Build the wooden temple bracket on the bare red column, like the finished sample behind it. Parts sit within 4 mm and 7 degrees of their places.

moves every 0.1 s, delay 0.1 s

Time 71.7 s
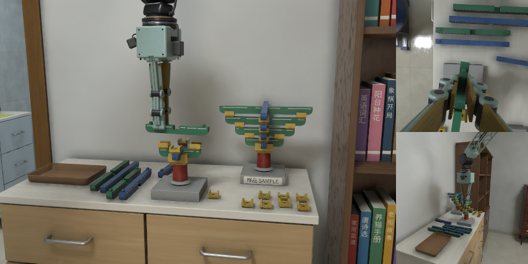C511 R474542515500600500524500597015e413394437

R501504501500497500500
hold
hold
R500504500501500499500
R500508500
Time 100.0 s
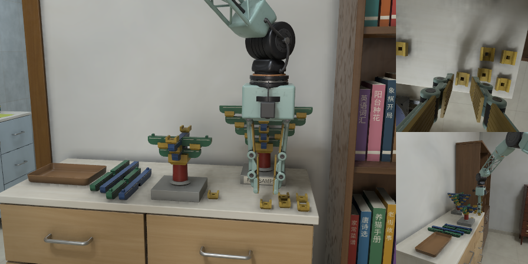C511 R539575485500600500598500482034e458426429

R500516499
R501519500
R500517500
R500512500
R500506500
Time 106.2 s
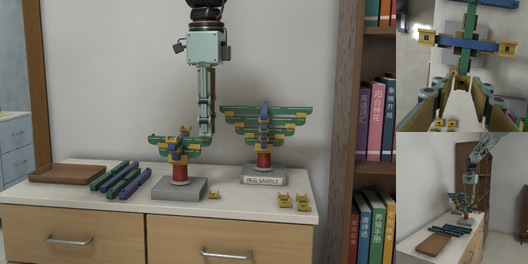C511 R504543510500600501520499598038e429403435

R517473511500499503506
R527479512500499504500
R527500507501499505500
R518528497501498505500
R508547488501499504500
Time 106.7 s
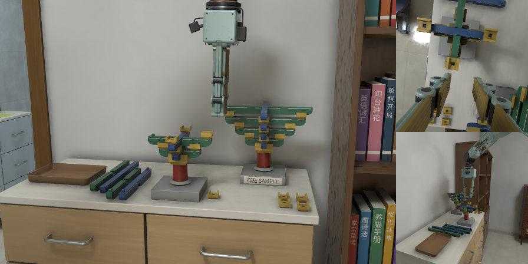C511 R513532514495600501518500598044e436410436

R500553486501499504500
R496551486501499503500
R494550485501499503500
R492546487501499503500
R491539488501499503500
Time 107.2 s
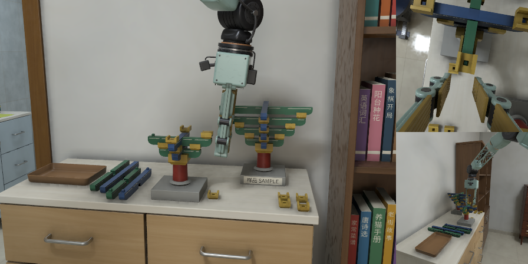C511 R513559507487599502516500599044e446420437

R492530491501499502500
R494520493
R497511496500500501500
hold
R500501500
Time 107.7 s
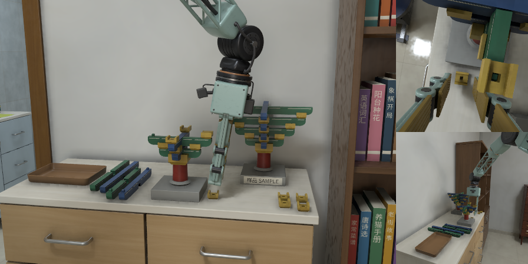C511 R510574503483599503515500599044e450424438

hold
hold
R500508500
R500516500500499500500
R500521500
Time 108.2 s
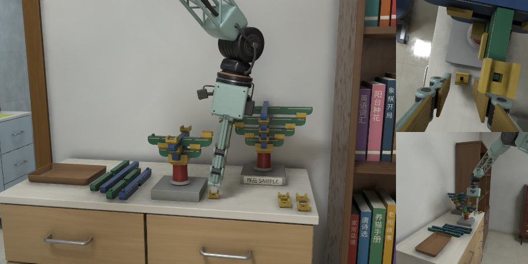C511 R510575503483598503515500599044e450425438

R500519500
R500513500
R500508500
hold
hold
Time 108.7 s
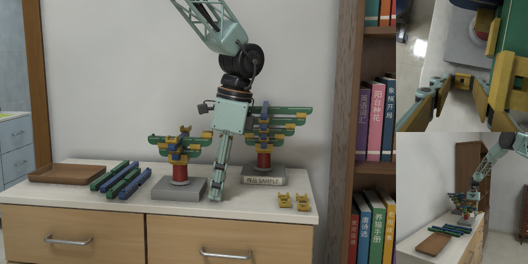C511 R510584503483598502514500599044e452430440

hold
R501500500500500500460
R501500501500500500460
R500500500500500500460
hold
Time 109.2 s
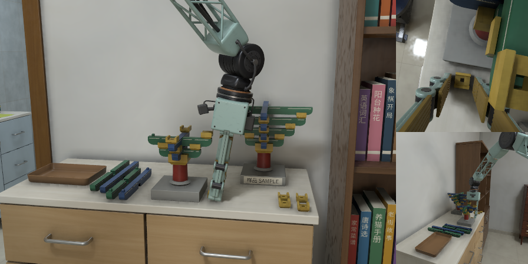C511 R510584503483598502514500599035e452430440

R500500500500500500465
hold
R500499500
R500493500
R501486500500502499500
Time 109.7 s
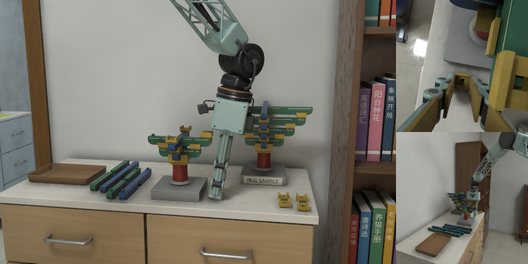C511 R510584503483598502514500599027e452430440

R504480499500506499500
R508476498499510499500
R511470497499514500500
R512465496499517499500
R511463496499518499500
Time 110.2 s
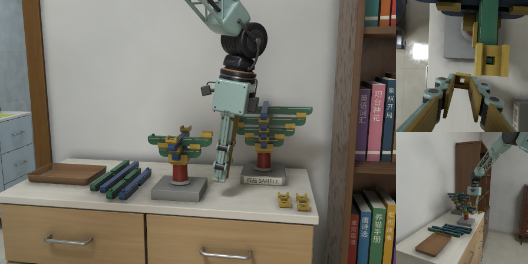C511 R514570502485599504531501595027e450423436

R508463498499518499500
R506462499499518499500
R504461499499518499500
R499462500499518499500
R495463502499518499500
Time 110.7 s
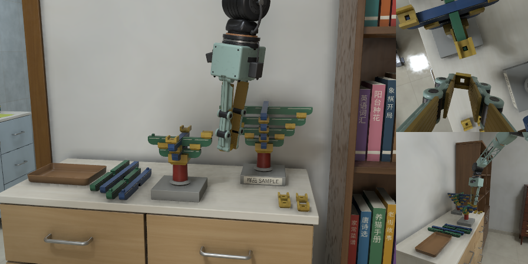C511 R517549501490599508562500578027e445412430

R488465503499518500500
R481467505500518500500
R475473507500517500500
R470478508500517500500
R467487510500518500500
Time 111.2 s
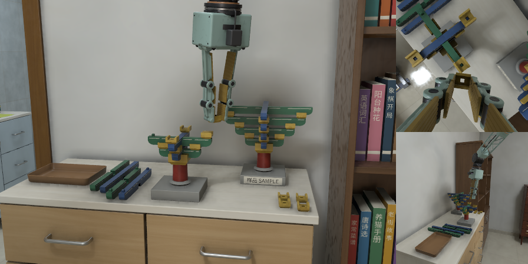C511 R508532503495599511585499553027e433399425

R464492510501518501500
R463497511501518501500
R463501510501518501500
R463506511501518501500
R464509510502517501500
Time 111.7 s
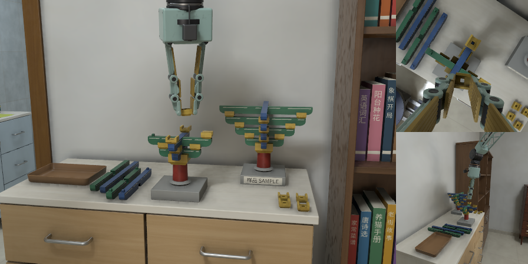C511 R488530509500599513598498520027e418389423

R465511510502517502500
R467513509502517502500
R471515509502515502500
R476514507502513501500
R484510504501509501500
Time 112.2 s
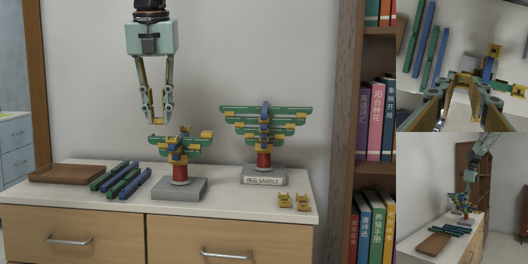C511 R470537513503599516599499488027e408385425

R490507502501506501500
R496504501
hold
hold
hold
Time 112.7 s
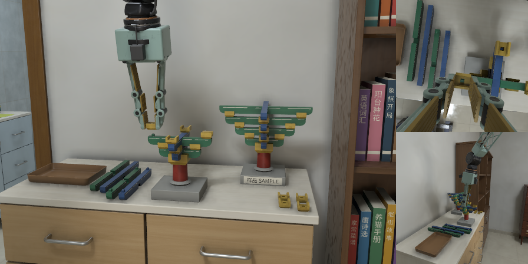C511 R467540514504598517598500481027e406384426

R500504501
R500508501
R500510501
R500507500
R500505500500500500500
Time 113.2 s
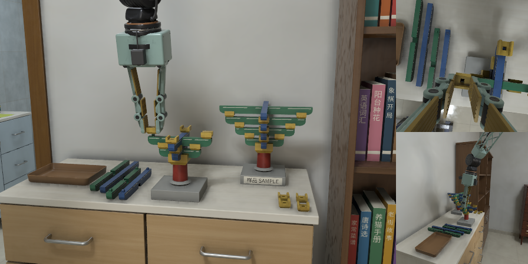C511 R466543515503598517598500481027e407386428

R500504500
R500503500
R500502500
hold
hold
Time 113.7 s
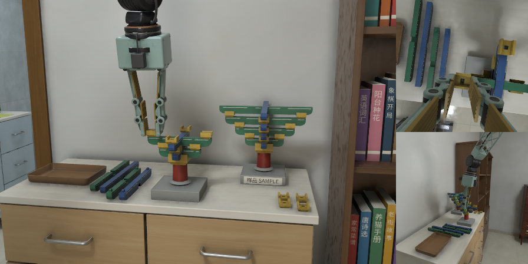C511 R466545515503598517598500481027e407386429

hold
R500500500500500500510
hold
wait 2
R500499500
R500493500
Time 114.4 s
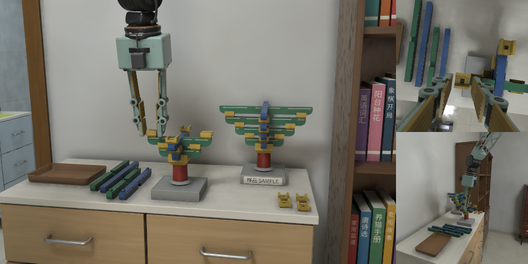C511 R466545515503598517598500481037e407386429

R499486501
R497476502499500500500
R492471504498500500484
R480479511497500501500
R469496519496500501500
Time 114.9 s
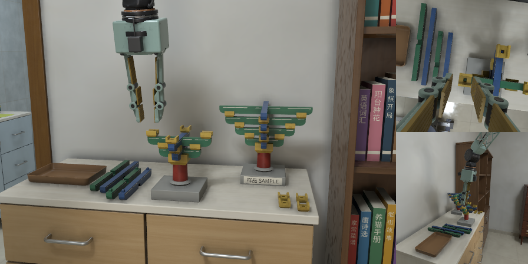C511 R462533517503599515598500481029e402383426

R466518522495500501500
R470534518495499501500
R478545514496499501500
R483548511497500501500
R486549507497500502500
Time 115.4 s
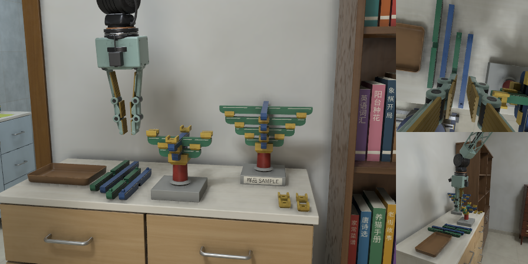C511 R449548525502600507598499481021e399389438

R490549505497500502500
R495545503497500501500
R497537502498499500500
R498526501499500500500
R499517500
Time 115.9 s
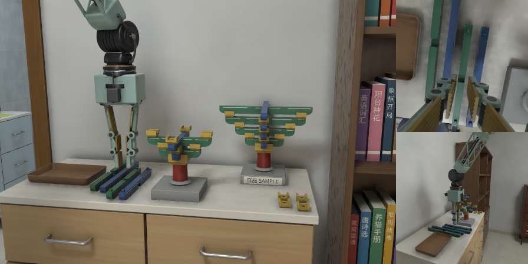C511 R445572527501600500598500482021e404403453

R500508499500500500500
hold
hold
hold
hold
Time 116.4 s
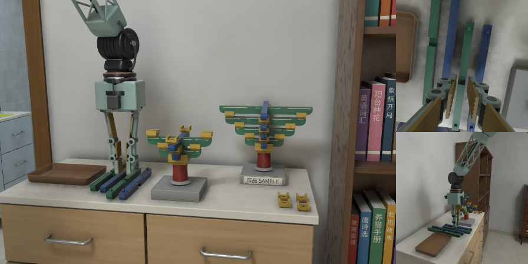C511 R445575527500600500598500482021e405405456

R500507500
R500513500500499501500
R500517500
R500515500
R500510500
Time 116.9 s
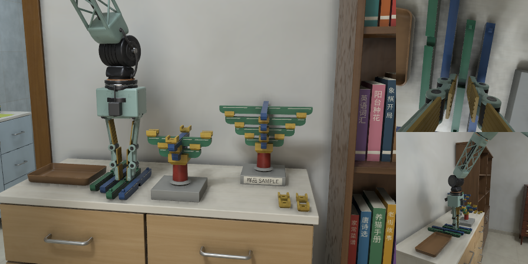C511 R445581527499600500598500482021e406408458

R500505500
R500501500
R500500500501500500478
hold
hold
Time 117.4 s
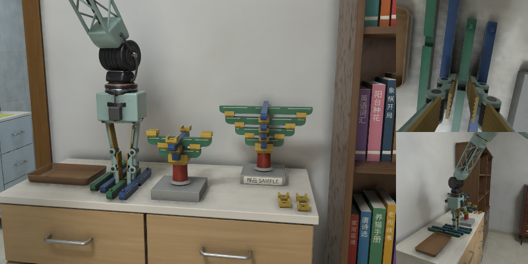C511 R445583527499600500598501482021e407410459

hold
hold
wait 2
R500494500
R500486501499500499500
R499478500499497499500
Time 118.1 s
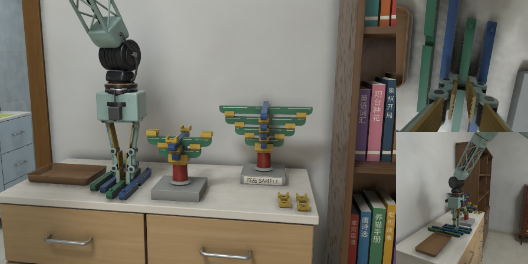C511 R445581527500600501598500482015e406408457

R500474500500492500500
R501469500500487500500
R501464500500484500500
R501464499499483500500
R503464499499483500500
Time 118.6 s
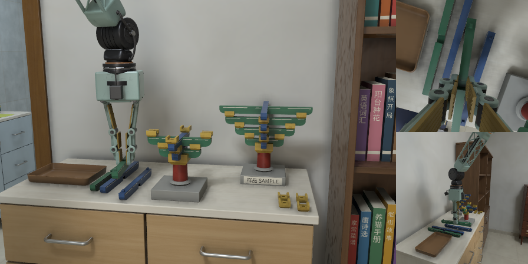C511 R445564527501600501600499504015e402399450

R504465499499482501500
R505465498499482501500
R507466498499483500500
R508465497499483500500
R510466497500483500500
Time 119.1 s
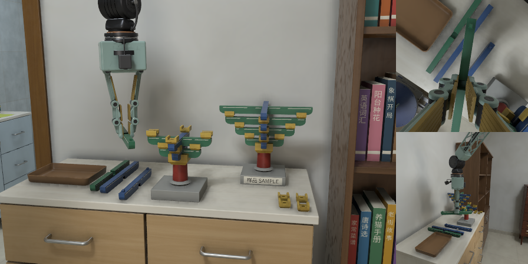C511 R448545526500600500593500537015e399391442

R512467496500482500500
R515469494500482500500
R518470494499483500500
R522473492499483500500
R526479491499483500500
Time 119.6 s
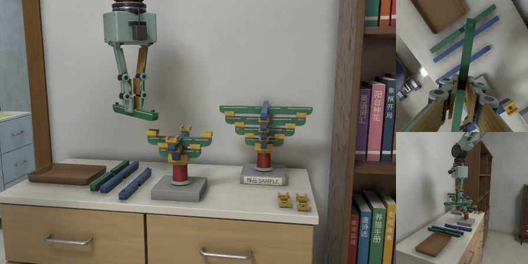C511 R454529524500600501578500563015e399387436

R530488490500482500500
R533495489500482500500
R534504488500483499500
R533510488500483499500
R530515490500483498500
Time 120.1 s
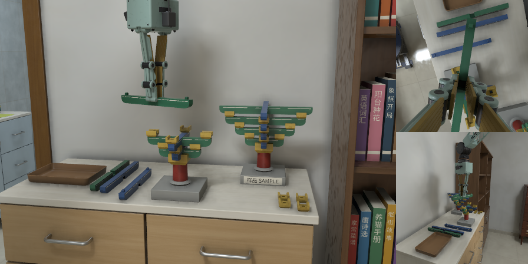C511 R472524518499600500549500587015e410390432

R528519491500483498500
R521521493500485499500
R516520494500487499500
R509516496500491499500
R504511498500494499500
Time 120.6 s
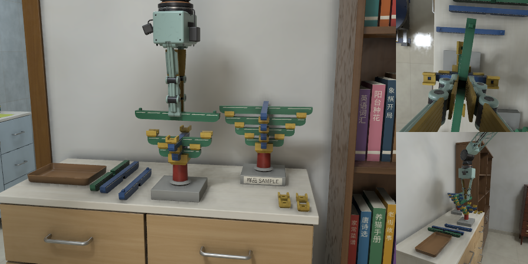C511 R484533514499600500524500597015e417394434

hold
hold
hold
R500500501
hold
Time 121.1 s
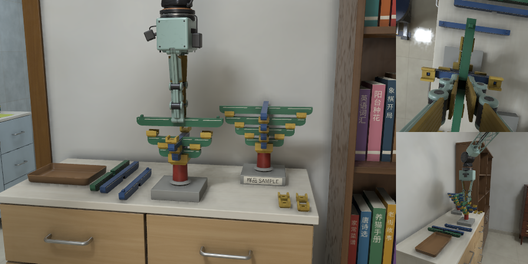C511 R485536513500600500519500598015e418395434

hold
R500504500
R500509499499499500500
R500510500
R500507500
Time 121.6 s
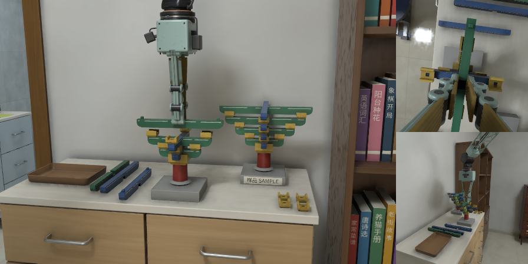C511 R485538513500600500519500598015e418396435

R500505500
R500504500
R499503500
R499502500
R500501500
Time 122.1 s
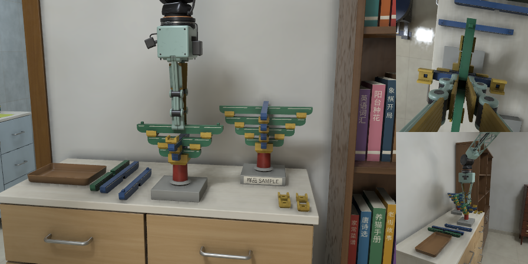C511 R485541513500600499518501598015e419397436

hold
hold
hold
R500500500500500500511
hold
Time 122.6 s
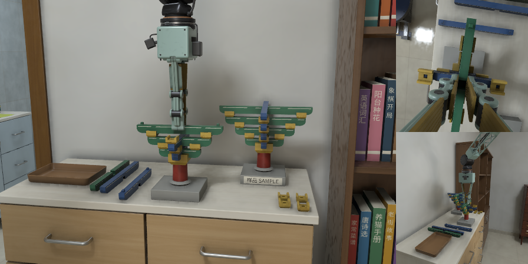C511 R485541513500600499518501598015e419397436

hold
hold
R500496500
R500489501
R498483502500503500500
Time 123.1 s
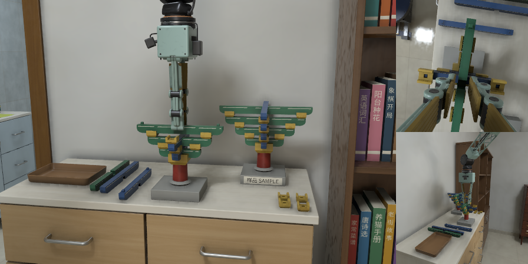C511 R485540513500600499518501598026e419397436

R495480504500508500500
R490480508500513500500
R484481512500517500500
R479485517500519500505
R476491519500519500500
